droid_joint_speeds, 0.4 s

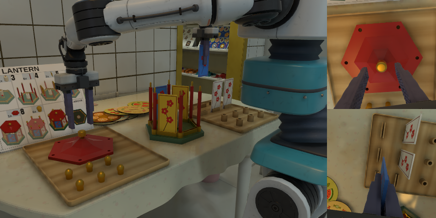R joints 102 42 -102 65 -81 90 -64, 577 -340 250, 0 0 -100, -100 7 0, 3. L joints 78 45 -88 66 85 -81 22, 561 354 102, 0 0 -100, 0 -100 0, 56. Torso joints 395. Base. Camera -203 745 391, 67 -69 -28, -71 -70 1

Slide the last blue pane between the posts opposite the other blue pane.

[0.29, -0.03, 0.10, 0.48, 0.14, 0.25, 0.53, 1.00, 0.00, 0.00, 0.00, 0.00, 0.00, 0.00, 0.00, 0.56, 0.000, 0.000, 0.000, 0.000]
